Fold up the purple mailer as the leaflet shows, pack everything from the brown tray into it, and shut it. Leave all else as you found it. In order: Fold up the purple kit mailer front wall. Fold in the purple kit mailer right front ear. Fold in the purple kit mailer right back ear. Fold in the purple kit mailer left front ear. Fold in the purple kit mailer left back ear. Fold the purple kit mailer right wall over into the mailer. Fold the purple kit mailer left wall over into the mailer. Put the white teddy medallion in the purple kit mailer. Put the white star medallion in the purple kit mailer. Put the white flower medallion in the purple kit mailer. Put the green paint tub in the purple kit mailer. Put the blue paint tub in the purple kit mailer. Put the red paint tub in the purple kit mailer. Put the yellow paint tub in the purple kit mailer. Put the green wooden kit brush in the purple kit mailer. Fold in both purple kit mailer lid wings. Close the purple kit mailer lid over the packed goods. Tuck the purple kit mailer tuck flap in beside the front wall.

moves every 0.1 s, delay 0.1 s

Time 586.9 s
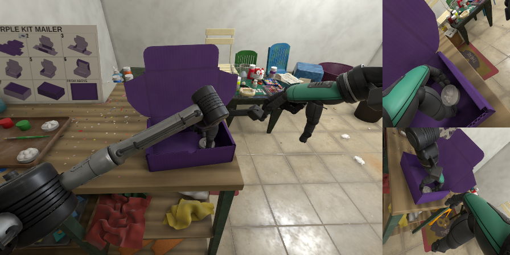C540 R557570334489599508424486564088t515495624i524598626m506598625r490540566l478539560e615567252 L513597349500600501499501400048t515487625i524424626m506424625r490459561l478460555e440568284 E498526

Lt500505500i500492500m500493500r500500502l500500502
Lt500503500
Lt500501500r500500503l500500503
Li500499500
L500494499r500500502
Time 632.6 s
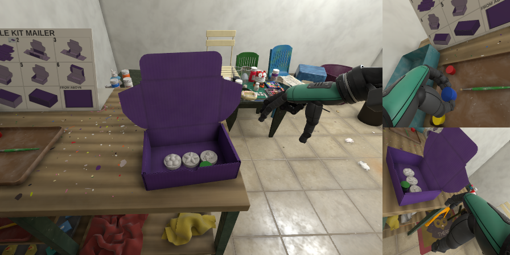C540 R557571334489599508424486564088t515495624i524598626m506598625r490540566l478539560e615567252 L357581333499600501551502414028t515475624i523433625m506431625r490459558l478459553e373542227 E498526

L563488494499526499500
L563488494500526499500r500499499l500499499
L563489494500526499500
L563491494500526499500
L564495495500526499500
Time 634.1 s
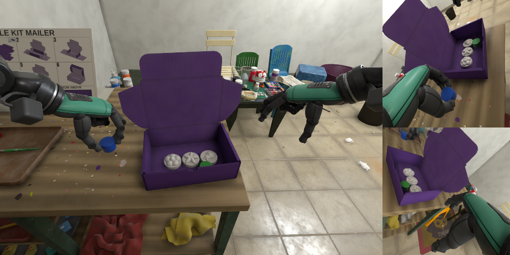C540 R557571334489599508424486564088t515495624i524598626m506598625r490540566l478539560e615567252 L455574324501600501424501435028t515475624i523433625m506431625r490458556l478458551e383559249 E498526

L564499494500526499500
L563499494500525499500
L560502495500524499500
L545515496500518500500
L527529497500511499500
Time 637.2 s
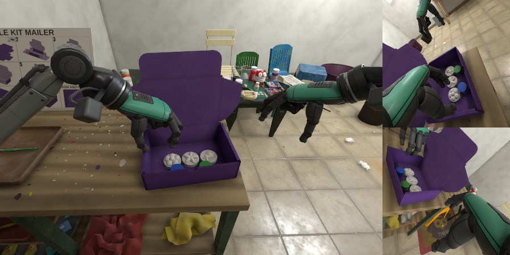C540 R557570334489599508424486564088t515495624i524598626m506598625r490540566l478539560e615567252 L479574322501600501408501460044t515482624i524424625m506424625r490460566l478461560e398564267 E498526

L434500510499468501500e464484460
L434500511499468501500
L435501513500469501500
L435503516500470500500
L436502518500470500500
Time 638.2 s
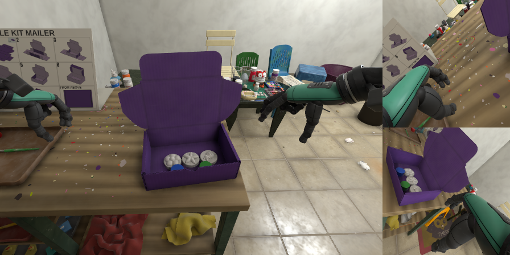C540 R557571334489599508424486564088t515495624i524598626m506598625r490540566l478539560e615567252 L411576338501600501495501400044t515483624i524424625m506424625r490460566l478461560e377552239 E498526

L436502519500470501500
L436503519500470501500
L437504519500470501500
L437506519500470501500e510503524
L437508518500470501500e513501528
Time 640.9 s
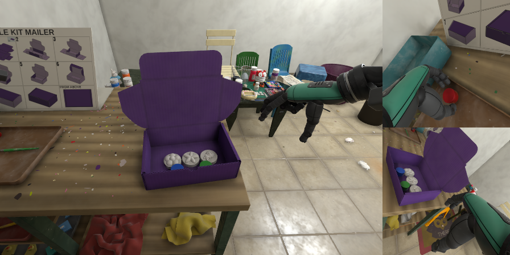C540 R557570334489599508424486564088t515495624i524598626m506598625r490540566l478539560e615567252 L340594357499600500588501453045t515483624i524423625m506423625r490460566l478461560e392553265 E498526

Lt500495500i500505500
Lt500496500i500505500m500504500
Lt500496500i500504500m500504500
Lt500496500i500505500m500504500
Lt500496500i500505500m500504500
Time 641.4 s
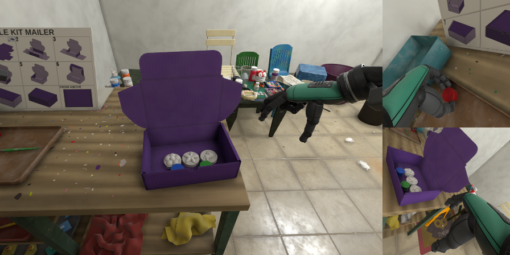C540 R557570334489599508424486564088t515495624i524598626m506598625r490540566l478539560e615567252 L340594357499600500588501453032t515477624i524430625m506429625r490460566l478461560e392553265 E498526

Lt501500500i499500500m500505500
Lt500497500i500501500m500501500
Lt501492498i500503499m500501499r500500498l501500498
Lt500489498i500504499m500501499r500500497
Lt500491498m500503499r500500497l501500497
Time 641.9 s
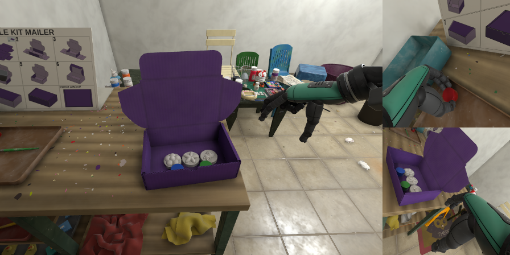C540 R557570334489599508424486564088t515495624i524598626m506598625r490540566l478539560e615567252 L340594357499600500588501453029t515476625i524433626m506432626r490460566l478461560e392553265 E498526

Lt500491498i499505499m500505499r500500497
L500495500t501492498r500500497l501500497
L500486500r500500497
L505476499500501500500
L512469497500505500500r500499497l500499498
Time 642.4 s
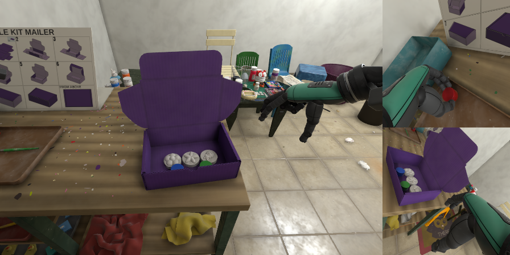C540 R557570334489599508424486564088t515495624i524598626m506598625r490540566l478539560e615567252 L340592357499600500588501453027t515475624i524433625m506432625r490460561l480461555e392553265 E498526

L526471494500511500500t501492499m500504499
L544480490500518500500
L557488488500524499500t501490498m500504498r499499499l500499499e479506467
L562490487499526499500r499499499l500499499
L562490487499526499500r499499498l500499499
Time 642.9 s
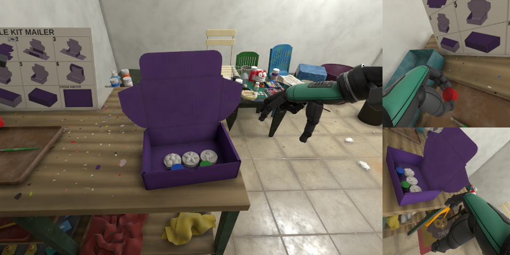C540 R557570334489599508424486564088t515495624i524598626m506598625r490540566l478539560e615567252 L354580354498600501578502437027t515475625i524433625m506432626r491459558l479460553e385554254 E498526

L563490487499526499500i499505499l500499499
L563490487499527498500
L562490486500527498500t501491498r500498499
L562492485500526499500
L561496482500525499500e496497492
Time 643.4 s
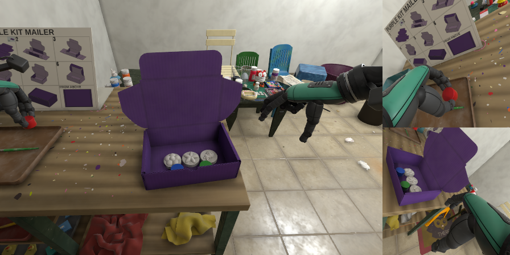C540 R557570334489599508424486564088t515495624i524598626m506598625r490540566l478539560e615567252 L386575348499600501541502409027t515474625i524433626m506432625r490458556l478458551e380554245 E498526

L561498479499525499500
L560500477499525499500
L560499477499525499500
L560499478500524499500
L561500478500524499500
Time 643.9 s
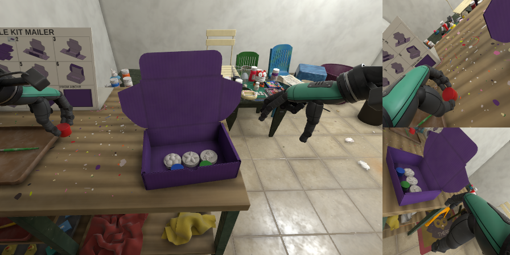C540 R557570334489599508424486564088t515495624i524598626m506598625r490540566l478539560e615567252 L420574337499600501494501400027t515474625i524433626m506432625r490457556l478458551e379554243 E498526

L561500478499525499500
L561500481499526499500
L562500487500526499500
L563500492500526499500e524512533
L564499495499527499500
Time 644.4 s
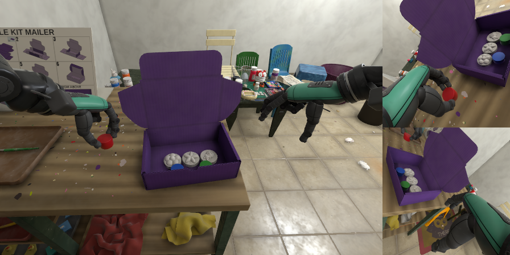C540 R557570334489599508424486564088t515495624i524598626m506598625r490540566l478539560e615567252 L452574327500600501451501413027t515474625i524433626m506432625r490457556l478458551e385560251 E498526

L564499496499528499500
L564499496500527499500
L563499496501527499500
L564499496500527499500
L562501497500526499500
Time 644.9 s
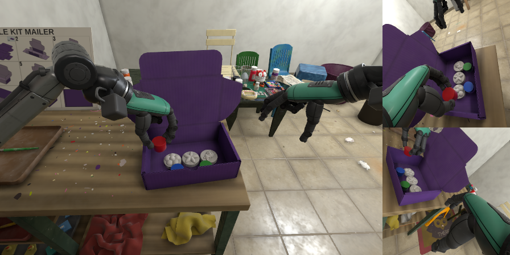C540 R557570334489599508424486564088t515495624i524598626m506598625r490540566l478539560e615567252 L485574325500600501416501446027t515474625i524433626m506432625r490457556l478458551e403564270 E498526

L558504497500525499500
L544514497501519499500
L524529498501510499500
L508535499500503499500
L500528500
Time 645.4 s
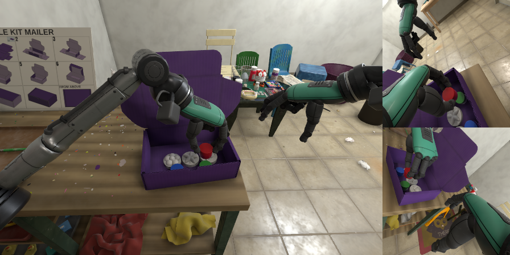C540 R557570334489599508424486564088t515495624i524598626m506598625r490540566l478539560e615567252 L510580323501600501402501480027t515474625i524433626m506432625r490457556l478458551e422566280 E498526

L499516501
hold
hold
hold
hold
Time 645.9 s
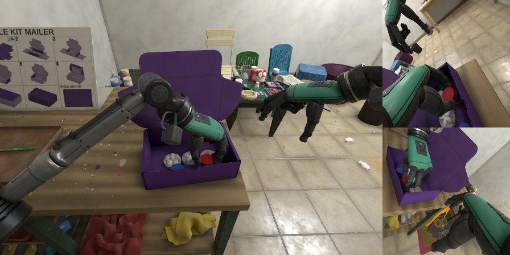C540 R557570334489599508424486564088t515495624i524598626m506598625r490540566l478539560e615567252 L511588324501600500402501480027t515474625i524433626m506432625r490457556l478458551e421570278 E498526

Lt500495499i500503499m500502499
Lt500499500i500501500m500501500
Lt500501500i500499500m500499500
Lt500502500i500498500m500498500
Lt500502500i500497500m500497500
Lt500502500i500497500m500497500
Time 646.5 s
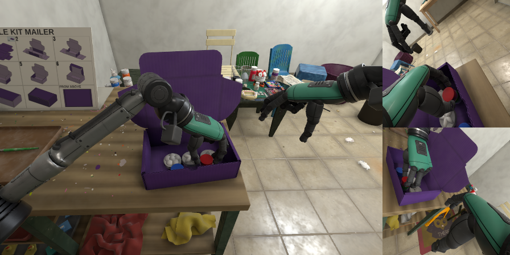C540 R557570334489599508424486564088t515495624i524598626m506598625r490540566l478539560e615567252 L511588324501600500402501480031t515477625i524432626m506430625r490457556l478458551e421570278 E498526

Lt500506500i500492500m500493500r500502503l500502502
Lm500495500r500501503l500501503
Li500496500r500502506l501503504
Ll501501505
hold
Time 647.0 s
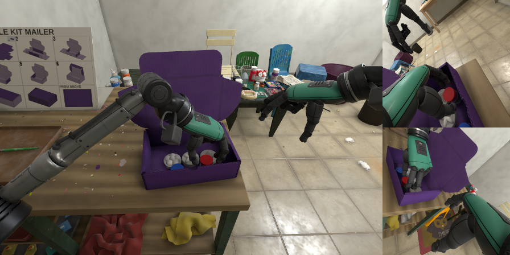C540 R557570334489599508424486564088t515495624i524598626m506598625r490540566l478539560e615567252 L511588324501600500402501480044t515482625i524424626m506424625r490459561l478461555e421570278 E498526

Lr500500502l500499503
L500488499r500500502l500500502
L499468499r500500502
L489460499500496500500r500500502
L471470499500488501500
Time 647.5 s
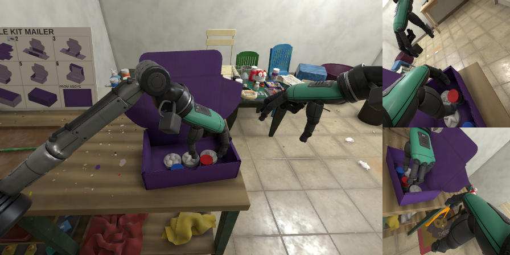C540 R557570334489599508424486564088t515495624i524598626m506598625r490540566l478539560e615567252 L510579323502600500402502480044t515483625i524424626m506424625r490459565l478461559e422568279 E498526

L452485498500480501500e461494483
L440495498500475500500e451498472
L435500498500473500500e449499465
L435503497500473500500e452497462
L435502498500473501500
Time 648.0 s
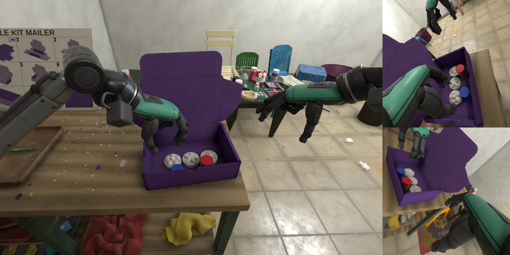C540 R557570334489599508424486564088t515495624i524598626m506598625r490540566l478539560e615567252 L487574323501600501415502448044t515483625i524424626m506424625r490459565l478461559e403565270 E498526

L434502498499473501500
L434501498499472500500
L434501497499472500500
L434501497500473501500
L434502497500473501500
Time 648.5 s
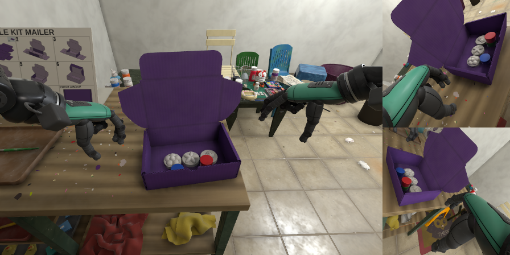C540 R557570334489599508424486564088t515495624i524598626m506598625r490540566l478539560e615567252 L453575321501600501450502414044t515483625i524424626m506424625r490459565l478461559e382558247 E498526

L435502497500473501500
L435501498499473501500
L435501498500473501500
L434501498500472500500
L434501497500472500500e502459473
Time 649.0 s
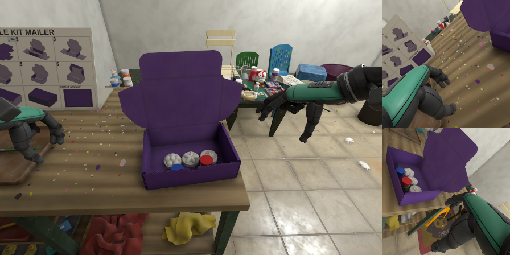C540 R557570334489599508424486564088t515495624i524598626m506598625r490540566l478539560e615567252 L415576320500600501501501400044t515483625i524424626m506424625r490459565l478461559e372536223 E498526

L434501497500473501500
L434501497500473501500
L435502497500472501500
L435502498500472501500
L435504498500473501500
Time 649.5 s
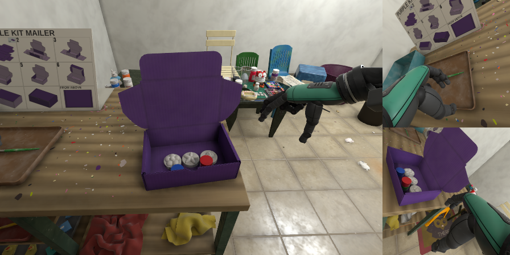C540 R557571334489599508424486564088t515495624i524598626m506598625r490540566l478539560e615567252 L381577319500600501549501413044t515483625i524424626m506424625r490459565l478461559e374522213 E498526

L435508497499473500500
L436510497499473500500
L436511498500473501500
L436512498500473501500
L450510498500479501500
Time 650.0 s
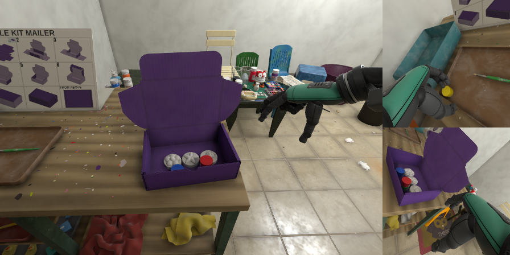C540 R557570334489599509424486564088t515495624i524598626m506598625r490540566l478539560e615567252 L350580318500600501581501441044t515483625i524424626m506424625r490459565l478461559e373526217 E498526

L475506499499489501500
hold
hold
hold
hold
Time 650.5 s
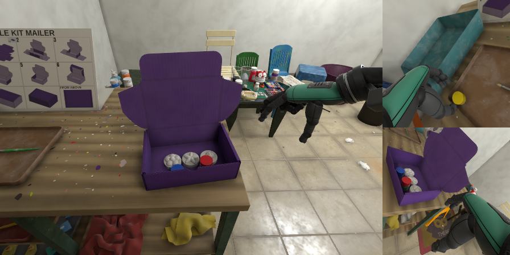C540 R557571334489599509424486564088t515495624i524598626m506598625r490540566l478539560e615567252 L337583317499600500591501458044t515483625i524424626m506424625r490459565l478461559e372534221 E498526

hold
L501501500
L501501500
hold
hold
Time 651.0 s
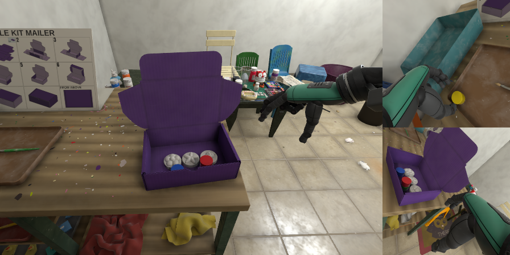C540 R557571334489599508424486564088t515495624i524598626m506598625r490540566l478539560e615567252 L337583317499600500591501458044t515483625i524424626m506424625r490459565l478461559e372534221 E498526

hold
L500505500t500501500i500499500m500499500
L500511501
L500514501
L500514501
L500513501
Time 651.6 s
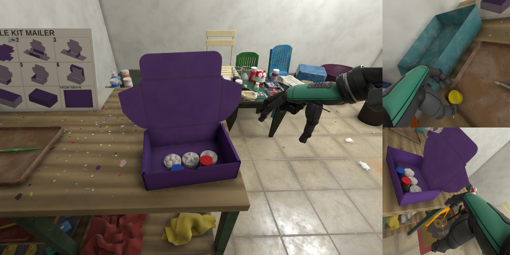C540 R557571334489599508424486564088t515495624i524598626m506598625r490540566l478539560e615567252 L337587317499600500591501458045t515483625i524423626m506423625r490459565l478461559e372535222 E498526

L500513500
L500512500
L500512500
L500507500
hold
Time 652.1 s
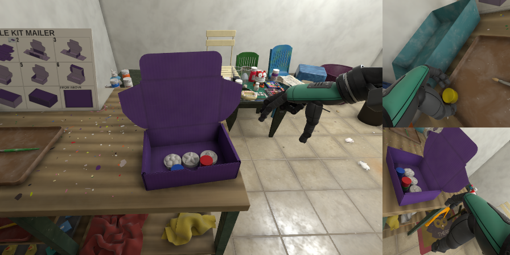C540 R557571334489599508424486564088t515495624i524598626m506598625r490540566l478539560e615567252 L337595318499600500591501458045t515484625i524423626m506424625r490459565l478461559e372537222 E498526

hold
Lm500499501
hold
L499500500m500498501
hold
L499500500
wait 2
Lt500494500i500506500m500505500
hold
Lt500494500i500506500m500505500
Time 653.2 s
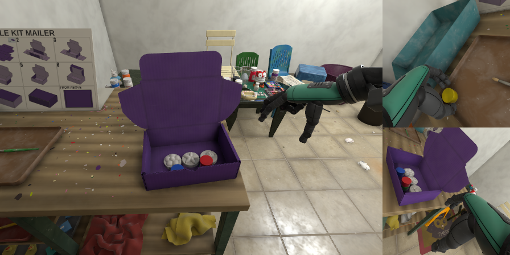C540 R557571334489599508424486564088t515495624i524598626m506598625r490540566l478539560e615567252 L337594318499600500591501458040t515481625i524426626m506426625r490459565l478461559e372537223 E498526

Lt500495500i500506500m500505500
Lt500495500i500506500m500505500
Lt500495500i500506500m500505500
Lt500500499i500506500m500500499
Lt500495499i499502499m500502499
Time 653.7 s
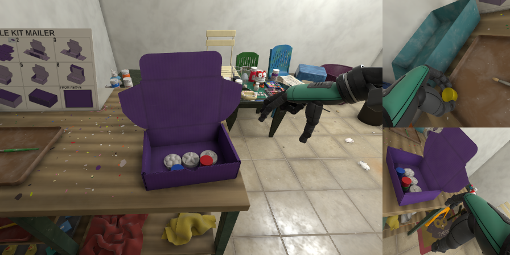C540 R557570334489599508424486564088t515495624i524598626m506598625r490540566l478539560e615567252 L337595318499600500591501458028t515476625i524434626m506432626r490459565l478461559e372537223 E498526

Lt501489498i499503499m500504499r500500498l501500498
Lt501488498m500504499r500500497
Lt501490498i499504499l501500497
Lr500500497
Lm500505498r500500497l501500498
Ll500500498
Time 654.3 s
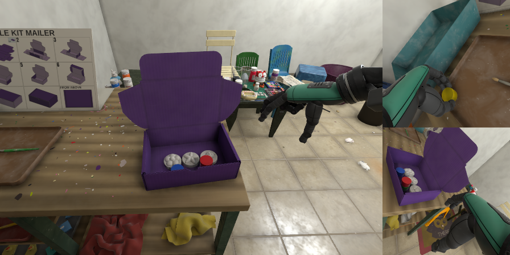C540 R557571334489599508424486564088t515495624i524598626m506598625r490540566l478539560e615567252 L337595318499600500591501458027t515475625i524434626m506432625r490459562l479461556e372537223 E498526

Lr500500497l500500498
L500495500
L500486500t501492498m500504499r500499498l500499498
L504476500500502500500i500504499
L511470499500505500500l500499499
L525471500500511500500t500493499r500499499
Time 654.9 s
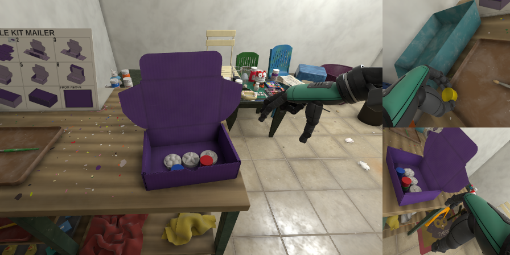C540 R557570334489599508424486564088t515495624i524598626m506598625r490540566l478539560e615567252 L337591318499600500591501458027t515475625i524434626m506432625r490459558l479460553e372535222 E498526

L543478501500520500500l500499500
L556486501500526499500r500499500
L561489500500529499500t501491498
L562489500500529499500t501490498r499500499l500500499
L562489501500529499500i499504499m500505499r499499499
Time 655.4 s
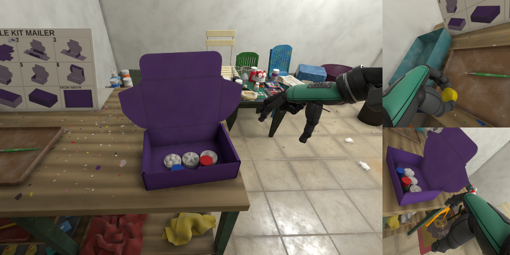C540 R557571334489599508424486564088t515495624i524598626m506598625r490540566l478539560e615567252 L356580318499600501574501432027t515475625i524435626m506432625r490458558l478459553e373522215 E498526

L562489501500529499500
L562491501500529499500r500499499l500499499
L562493501500529499500
L562497501500530499500
L562499502500530499500
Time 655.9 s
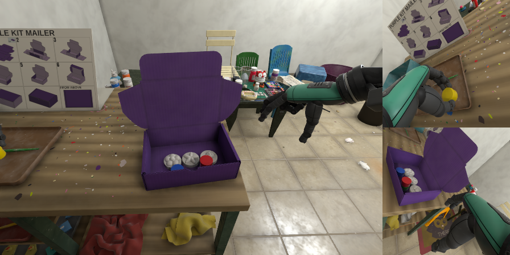C540 R557570334489599508424486564088t515495624i524598626m506598625r490540566l478539560e615567252 L391574319499600501526501403027t515475625i524434626m506432626r490457556l478458551e374520213 E498526

L562500502500529499500
L562500501500529499500
L562500501499529499500
L562500501499529499500e505556540
L562500502500529499500e513551545
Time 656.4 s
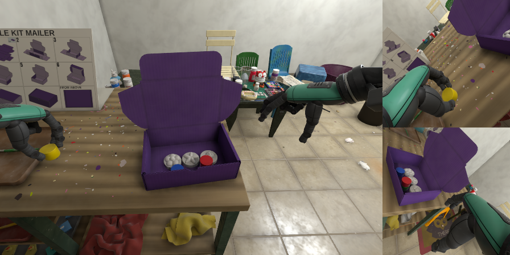C540 R557570334489599509424486564088t515495624i524598626m506598625r490540566l478539560e615567252 L423574319499600501474501403027t515475625i524434626m506432626r490457556l478458551e372538224 E498526

L562499501500529499500
L561499501500529499500
L561499501500528499500
L562500501500528500500
L562500501500529500500
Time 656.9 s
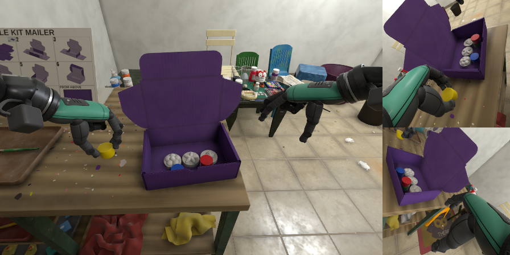C540 R557570334489599509424486564088t515495624i524598626m506598625r490540566l478539560e615567252 L452574320501600501433501426027t515475625i524434626m506432626r490457556l478458551e383559249 E498526

L561499501500529499500
L558501500500527499500
L554505500500525499500
L541515500501519499500
L522529500501510499500
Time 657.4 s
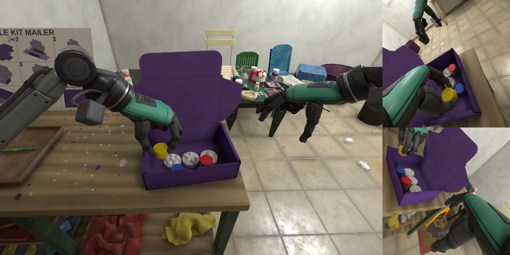C540 R557570334489599508424486564088t515495624i524598626m506598625r490540566l478539560e615567252 L486575320501600500404500471027t515475625i524434626m506432626r490457556l478458551e404566271 E498526

L507534500
L500527500
L499515500500500500500
hold
L500501500
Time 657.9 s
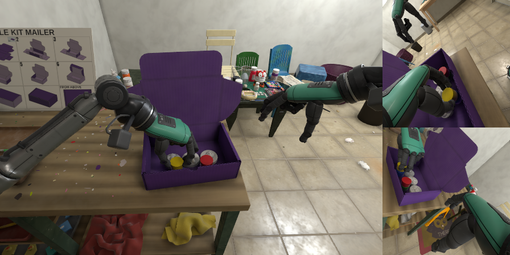C540 R557570334489599508424486564088t515495624i524598626m506598625r490540566l478539560e615567252 L492587321501600500402501480027t515475625i524434626m506432626r490457556l478458551e408571270 E498526

Lm499506498
hold
Lt501495499i500502499m500503499
Lt499500500i501500500m501500500
Lt500501500i500499500m501499500
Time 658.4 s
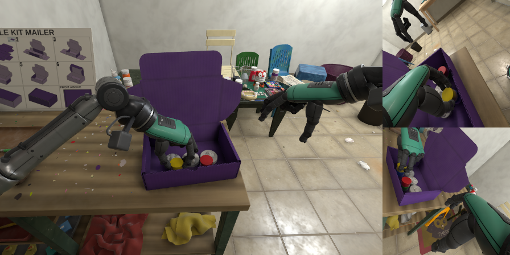C540 R557570334489599508424486564088t515495624i524598626m506598625r490540566l478539560e615567252 L492588321501600500402501480027t515475625i524434626m506432626r490457556l478458551e407571270 E498526

Lt500501500i500498500m500498500
Lt500502500i499497500m500497500
Lt500503500i500497500m500497500
Lt500507500i500491500m500493500r500502503l501502502
Lt500505500m500495500r500501503l500501503
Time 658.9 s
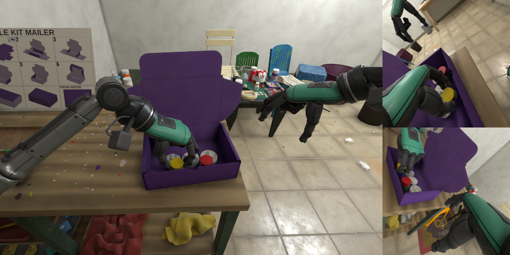C540 R557570334489599508424486564088t515495624i524598626m506598625r490540566l478539560e615567252 L492588321501600500402501480033t515478625i524431626m506429626r490457556l478458551e407571270 E498526

Lr500502506l501502505
Lr500500504
Lr500500502
Lr500500502l500500502
L500489499r500500502
